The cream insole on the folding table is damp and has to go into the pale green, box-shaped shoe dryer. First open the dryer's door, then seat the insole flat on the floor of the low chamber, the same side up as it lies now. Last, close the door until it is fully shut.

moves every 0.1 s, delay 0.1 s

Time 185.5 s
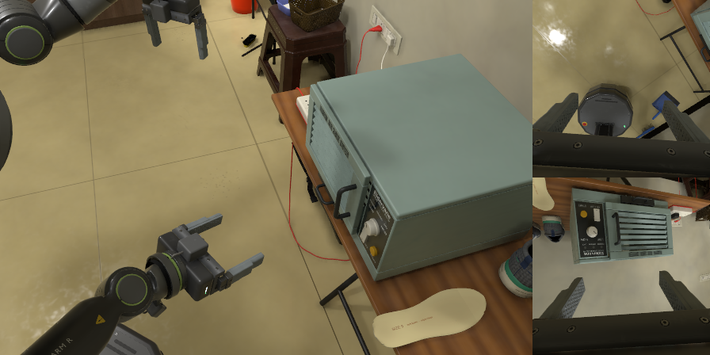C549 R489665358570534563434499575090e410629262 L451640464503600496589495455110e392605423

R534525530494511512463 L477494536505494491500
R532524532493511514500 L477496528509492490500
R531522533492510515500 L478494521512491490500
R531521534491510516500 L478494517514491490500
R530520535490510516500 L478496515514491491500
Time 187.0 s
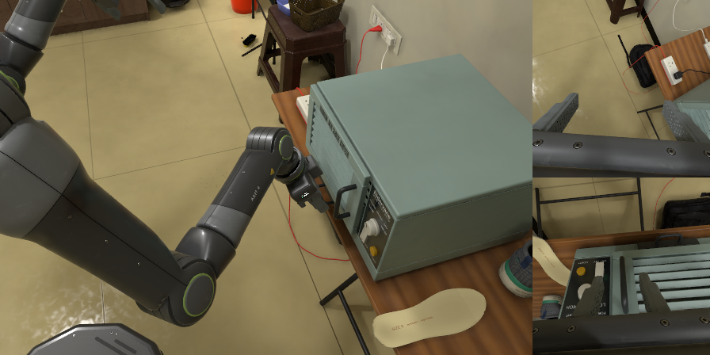C549 R526689397548587514471500596046e466646324 L427635489533585541594475477110e370630421

hold
R498498499 L498498499
hold
R498498499 L498499499
hold
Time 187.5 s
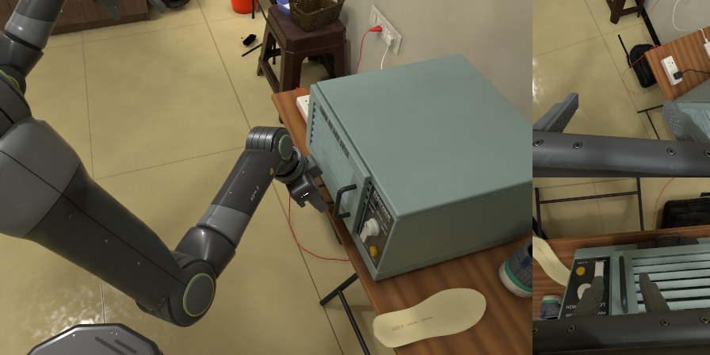C549 R526689397548587514471500596046e466646324 L427635489533585541594475477110e370630421

hold
R507504502500500500490
R515509504
R519512506
R520513507
R519512506
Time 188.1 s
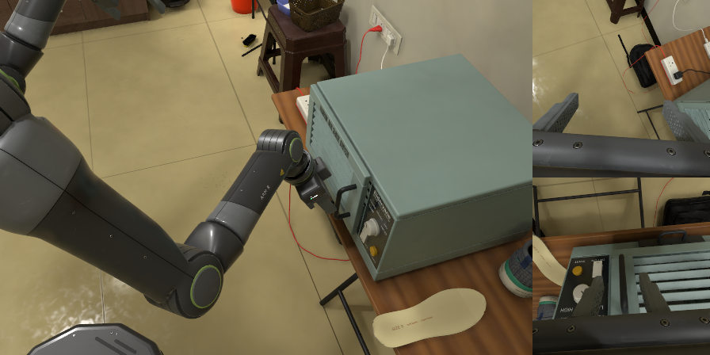C549 R532693399548587514471500596046e469645327 L427635489533585541594475477110e370630421

R515509505
R507504503
R501500500
hold
R499498499500500500464
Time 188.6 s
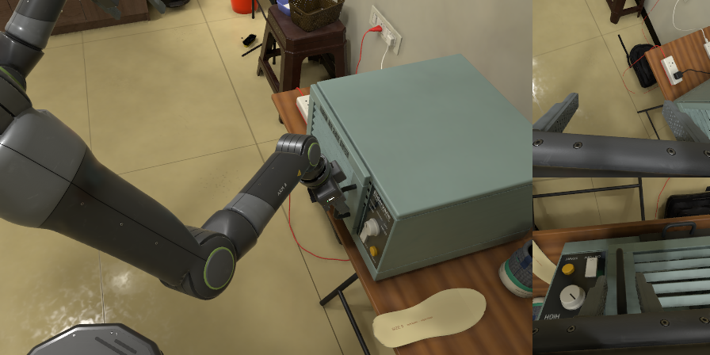C549 R539698401548587514471500596036e473642332 L427635489533585541594475477110e370630421

hold
R499499500
hold
hold
hold
R494499498500503499500
